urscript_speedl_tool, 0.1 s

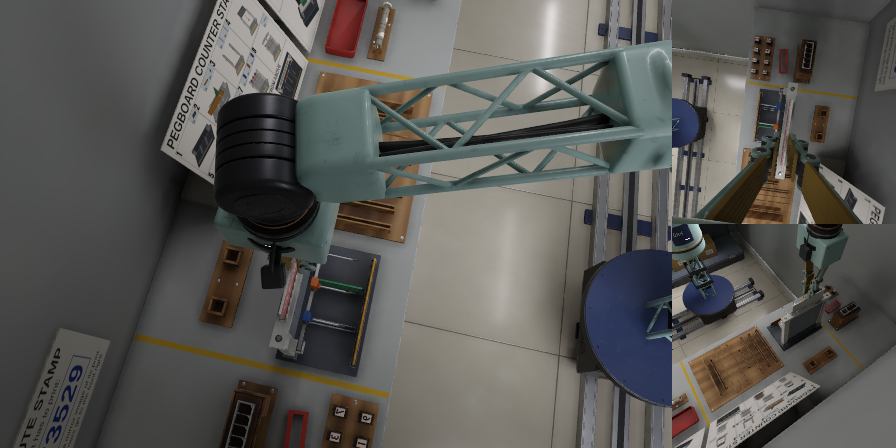R -59 745 196, 0 100 0, -98 0 22, 14. Camera 1096, 0 95 32, 100 0 0

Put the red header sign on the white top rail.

speedl(in_tool([-0.001, -0.112, -0.095, 0.00, 0.00, 0.00]), a=5)
rq_move(177)
